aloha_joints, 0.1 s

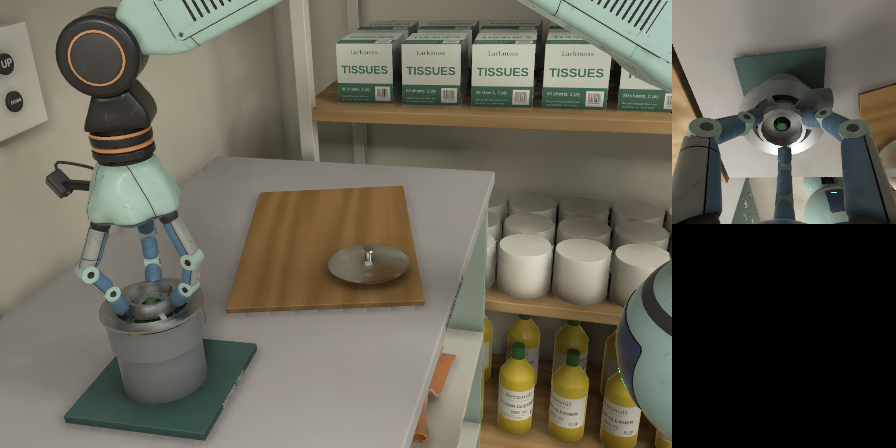R joints -24 45 63 -2 67 145, 572 258 122, -1 1 -100, -51 -86 -1, 48, tips 0 -34 146, 26 16 146, -27 17 146. Torso joints 299. Base. Camera 149 811 493, 32 -85 -42, -94 -33 -6
[-0.416, 0.779, 1.105, -0.029, 1.163, 2.531, 0.34, 0.000, -0.034, 0.146, 0.026, 0.016, 0.146, -0.027, 0.017, 0.146, 0.299, 0.000, 0.000, 0.000]

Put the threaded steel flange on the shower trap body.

[-0.417, 0.776, 1.111, -0.025, 1.159, 2.844, 0.24, 0.000, -0.031, 0.145, 0.021, 0.013, 0.144, -0.022, 0.013, 0.144, 0.299, 0.000, 0.000, 0.000]
